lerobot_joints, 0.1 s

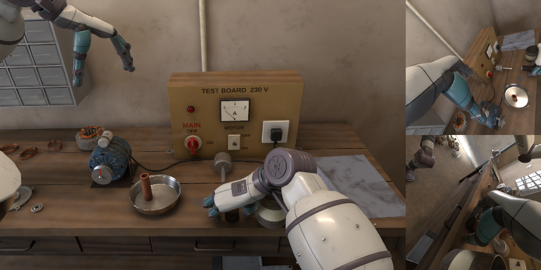R joints 98 30 -61 103 98 -75 -79, 671 78 825, 29 30 -91, -72 70 0, 56, tips 21 20 153, 30 96 155, 6 96 155. L joints 137 82 -57 123 91 -98 40, 549 407 1178, 0 0 -100, -100 0 0, 119, tips 21 14 152, 30 -130 154, 6 -130 154. Torso joints 289. Camera 247 -300 1433, 56 63 -53, 73 -68 -4
{"right_j1.pos": 98.0, "right_j2.pos": 29.7, "right_j3.pos": -61.2, "right_j4.pos": 103.3, "right_j5.pos": 97.7, "right_j6.pos": -75.3, "right_j7.pos": -79.2, "right_grip.pos": 47, "right_thumb_x.pos": 21.1, "right_thumb_y.pos": 20.0, "right_thumb_z.pos": 153.1, "right_index_x.pos": 29.5, "right_index_y.pos": 95.8, "right_index_z.pos": 154.6, "right_middle_x.pos": 5.9, "right_middle_y.pos": 96.5, "right_middle_z.pos": 154.5, "left_j1.pos": 137.1, "left_j2.pos": 82.2, "left_j3.pos": -56.9, "left_j4.pos": 123.1, "left_j5.pos": 91.4, "left_j6.pos": -98.2, "left_j7.pos": 40.0, "left_grip.pos": 100, "left_thumb_x.pos": 21.5, "left_thumb_y.pos": 13.7, "left_thumb_z.pos": 151.9, "left_index_x.pos": 29.9, "left_index_y.pos": -129.7, "left_index_z.pos": 153.6, "left_middle_x.pos": 5.8, "left_middle_y.pos": -130.2, "left_middle_z.pos": 154.5, "t1.pos": 288.8}

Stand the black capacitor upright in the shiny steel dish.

{"right_j1.pos": 98.0, "right_j2.pos": 29.7, "right_j3.pos": -61.1, "right_j4.pos": 103.3, "right_j5.pos": 97.7, "right_j6.pos": -75.3, "right_j7.pos": -79.1, "right_grip.pos": 38, "right_thumb_x.pos": 21.1, "right_thumb_y.pos": 27.0, "right_thumb_z.pos": 153.1, "right_index_x.pos": 29.5, "right_index_y.pos": 90.8, "right_index_z.pos": 154.6, "right_middle_x.pos": 5.9, "right_middle_y.pos": 91.5, "right_middle_z.pos": 154.5, "left_j1.pos": 137.1, "left_j2.pos": 82.2, "left_j3.pos": -56.9, "left_j4.pos": 123.1, "left_j5.pos": 91.4, "left_j6.pos": -98.2, "left_j7.pos": 40.1, "left_grip.pos": 100, "left_thumb_x.pos": 21.5, "left_thumb_y.pos": 13.7, "left_thumb_z.pos": 151.9, "left_index_x.pos": 29.9, "left_index_y.pos": -129.7, "left_index_z.pos": 153.6, "left_middle_x.pos": 5.8, "left_middle_y.pos": -130.2, "left_middle_z.pos": 154.5, "t1.pos": 288.8}
